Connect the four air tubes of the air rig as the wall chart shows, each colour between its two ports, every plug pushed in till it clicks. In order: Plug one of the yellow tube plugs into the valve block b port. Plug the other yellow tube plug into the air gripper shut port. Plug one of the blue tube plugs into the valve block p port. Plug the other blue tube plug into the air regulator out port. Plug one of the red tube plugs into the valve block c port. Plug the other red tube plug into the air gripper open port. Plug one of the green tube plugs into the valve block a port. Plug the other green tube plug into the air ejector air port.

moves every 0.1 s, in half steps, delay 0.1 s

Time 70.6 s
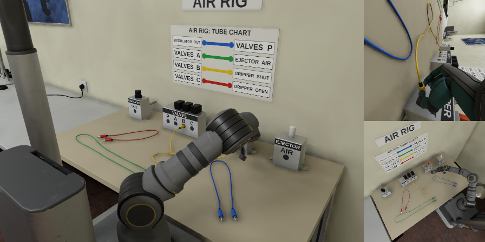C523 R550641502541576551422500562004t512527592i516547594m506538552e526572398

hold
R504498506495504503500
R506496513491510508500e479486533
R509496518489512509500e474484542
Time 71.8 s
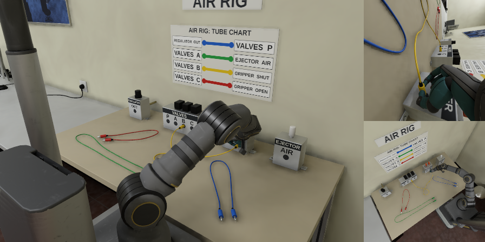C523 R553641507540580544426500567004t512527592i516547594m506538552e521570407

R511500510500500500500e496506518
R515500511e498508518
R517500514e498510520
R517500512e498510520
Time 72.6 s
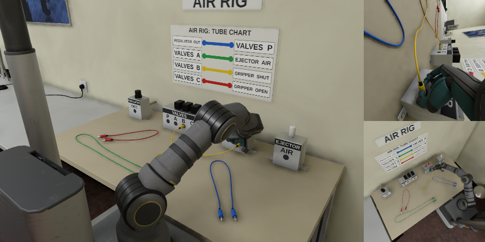C523 R555641509540580545425500566004t513527591i516548594m506538552e520572412

Re497508516
R518500510
hold
hold
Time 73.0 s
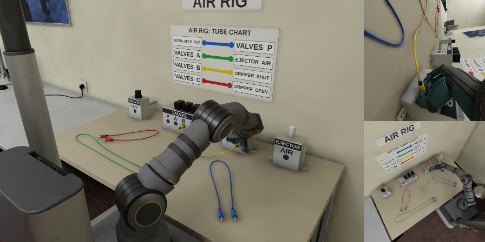C523 R556641509540580544425500566004t514527591i516548594m506538552e519572413

R516502509
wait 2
R510500503
R501500498
R499500496
R498500493
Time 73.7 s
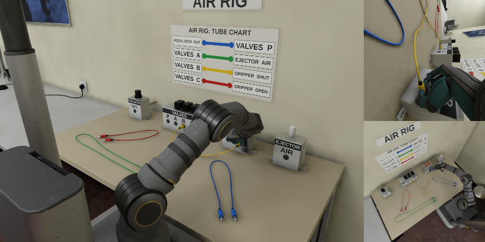C523 R556641509540580544425500566004t514527591i516548594m506538552e518572413

hold
hold
R503498499
R504498501t504519489i504481486
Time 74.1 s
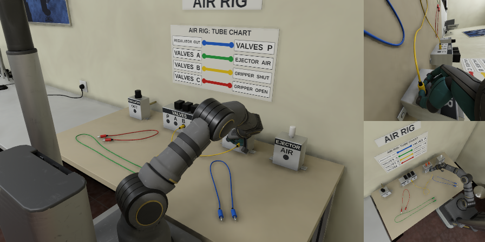C523 R556641509540580544426500567003t513527591i515548594m506538552e518571413

R505498504t501507497i501493496
Rt500499500i500501500
hold
R504500501t500498500i500502500
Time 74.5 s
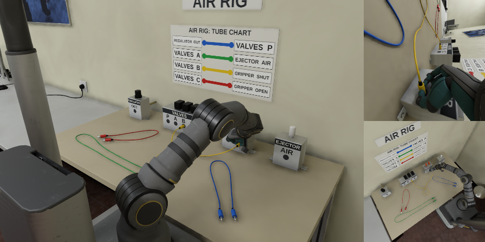C523 R556641509540580544425500567004t513526591i515548594m506538552e518571413

Rt500497500i500503500
Rt499494500i499507499m500500502
Rt500491501i499512498m500499505
Rt501495500i499508498
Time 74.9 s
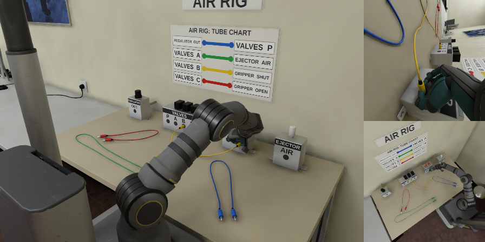C523 R556641509540580544426501567009t513523591i515552594m506538553e518571413

Rt501499499i499503498m500500505
Rt501502499m500500505
R501496496
R502492492m500499503
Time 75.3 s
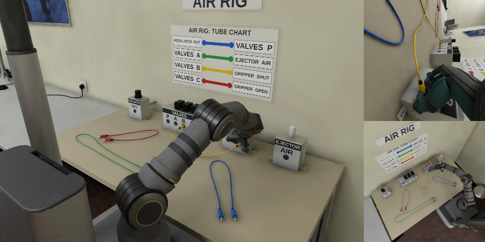C523 R556641510540580544426500567017t514519591i514559591m506537559e518571413

R501482490
R497472489
R492458487
R487446483
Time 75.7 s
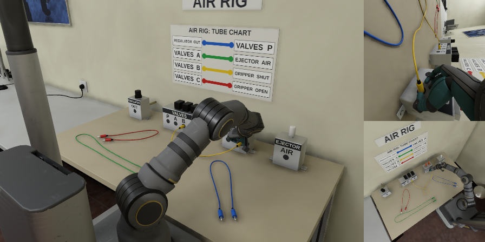C523 R556639508540580544426500567015t514520591i514559591m506536562e518570412

R479436474
R473432466
R469438461
R470450461
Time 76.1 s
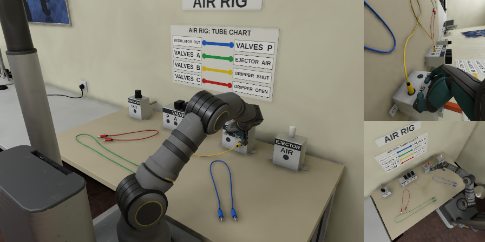C523 R553630505541580544426500567015t514520591i514559591m506536562e513563409

R480468470
hold
hold
hold
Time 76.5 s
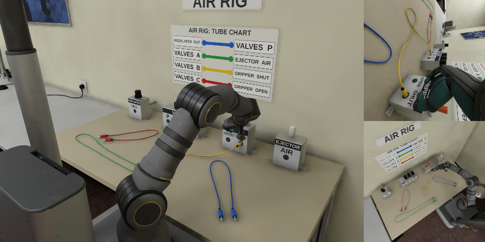C523 R550623500541580544426500567015t514520591i514559591m506536562e508557404

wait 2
R504502501499504502500
R510506503501512504500
R517512505502524507500e507504498
R525516506504534508500
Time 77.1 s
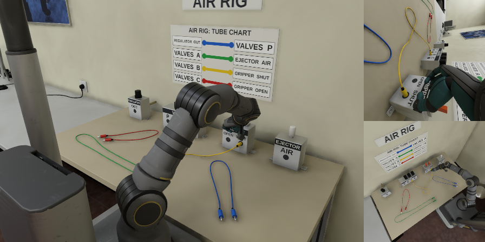C523 R550624500541580544427500568015t514520591i514559591m506536562e508557404

R536522505505546510500
R547524505507556511500
R559526498510566509500
R575526490513576506500
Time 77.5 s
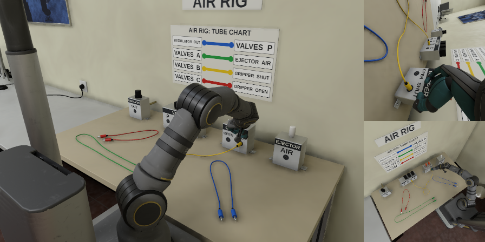C523 R555627501545582536443495582015t514520591i514559591m506536562e509558404

R591522472513582500500
R610516451510588489500
R627510419499590477500e506502496
R642506379481592467500e504500495
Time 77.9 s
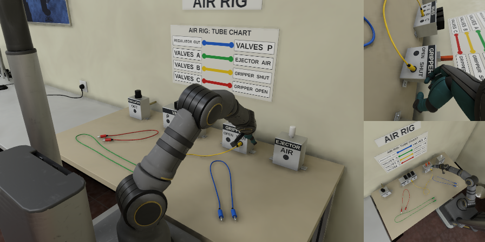C523 R565630499553581523476489596014t514520591i514558591m506536562e510559405

R631516340456588467500i499502501e501498498
R597516310431576474500e498496493
R557520296413562491500
R534530290401550513500
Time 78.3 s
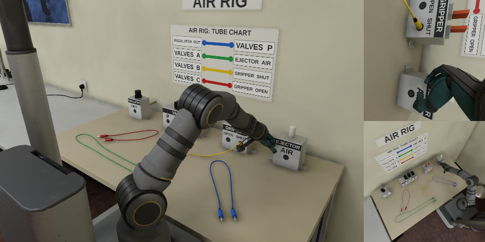C523 R586631477570569480525502597015t514520591i515559591m505536562e510558404

R483534312395534533500e502502501
R444532333395518552500e500504506
R421532355397502572500e500506513
R406526382407488588500e503508518
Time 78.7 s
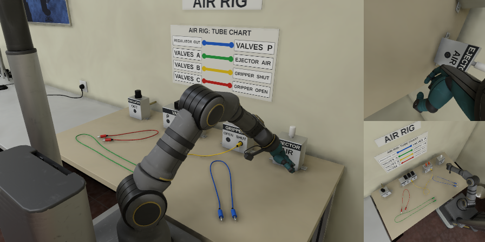C523 R589635444555551433542552574015t514520591i514559592m506536562e510558403

R396520406418476600500e504510520
R392514430432468608500e503512522
R393510449446462615500e505514525
R395504466462460618500e504516527
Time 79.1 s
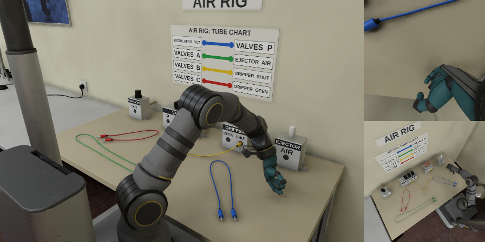C523 R573639426541537416501591541015t514520591i514559592m506536562e510559406

R399498482477458617500e502514526
R405494495491458615500e501514523
R411490503501460609500e501514523
R419488510509462602500e500512521
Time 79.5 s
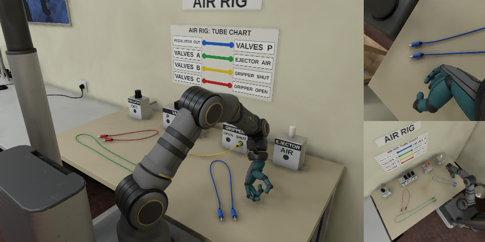C523 R557639422534545418440578518015t514520591i514559592m506536562e510561409

R428486515516466593500e500512519
R436486517521470585500e499510516
R446486518522476574500e500510515
R454488519522480562500e500508515
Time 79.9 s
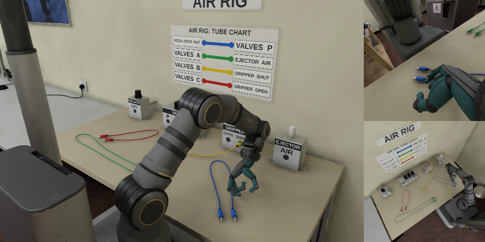C523 R544638424521565427407536506015t514520591i514559592m506536562e510562412

R463488517520486550500e501506511
R473490512517488539500e499504508
R482492509512492527500
hold
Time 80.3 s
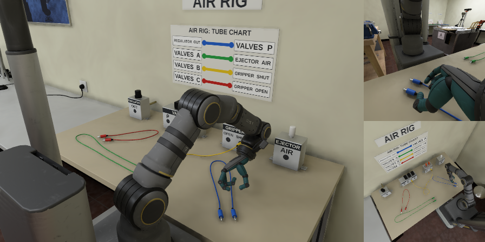C523 R537637427506577436400506499015t514520591i514559592m506536562e510563414

hold
hold
R500500500
hold
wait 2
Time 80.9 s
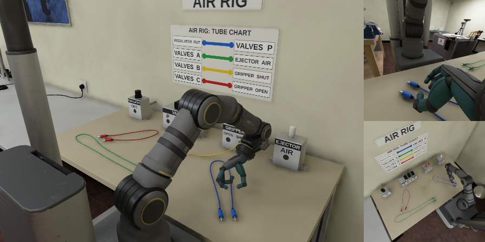C523 R535636428502579438400500497015t514520591i514559592m506536562e510564414

R501512484
R500524466
R501542446
R500554435
R500562441500502500500
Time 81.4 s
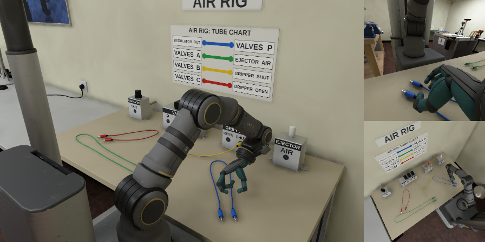C523 R535638425502579438400500497015t514520591i514559592m506536562e510563413

R500562454
R500552473
R500538487
R499522496
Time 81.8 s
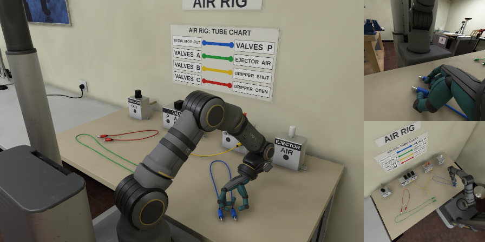C523 R535648416501579438400500498015t514520591i514559592m506536562e512565412

hold
hold
Rt500503500i500497500
Rt501505500i501495500
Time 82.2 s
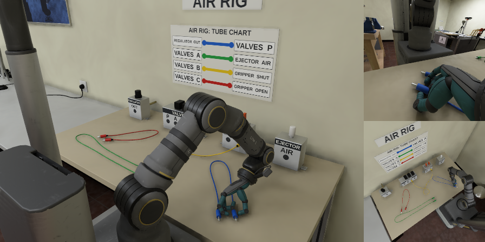C523 R535651415501579438400500498015t514520591i514559592m506536561e513565412

Ri501495500
Rt500503500i501495500
Ri501495500
Rt499497500i500495500
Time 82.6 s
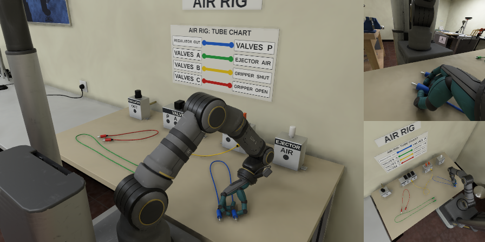C523 R535651415501579438400500498008t515524591i515554592m506536561e513565412

Ri500495500
Ri501495500
Ri501495500
Rt501506498i501495497
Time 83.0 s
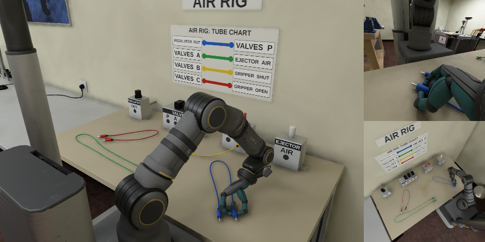C523 R535651415501579438400500498007t514522591i515548592m506536561e513565412

Rt502514494i502490492m500500498
Rt502521490i503485488
Rt501516492i502488491m500500497
Ri503488492m500500497
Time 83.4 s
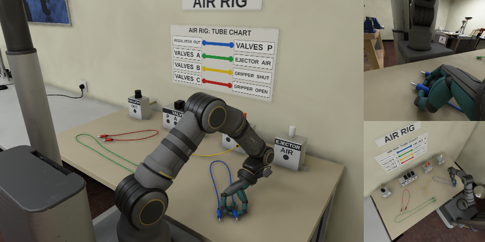C523 R535652415501579438400500498003t515525590i516545591m506537560e513566412

Rt502514493
Rt502512494i502488492m500500497
Rt501507497i502491495
Rm500500497
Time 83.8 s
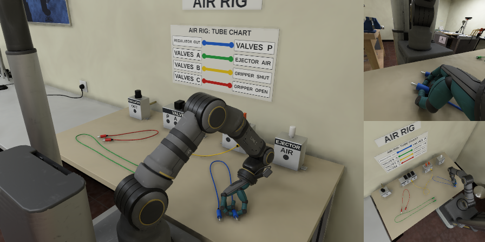C523 R535652415501579438400500498003t514526590i516546591m506537557e513566412

hold
R502492501t501508496
R502482501m500501499
R500464500
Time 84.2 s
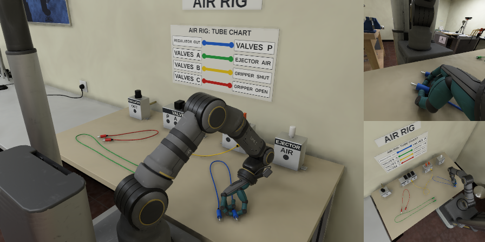C523 R535652415501579438400500498003t514526590i516546591m506537554e513566412

R500446500
R501426498
R501412498
R501408498
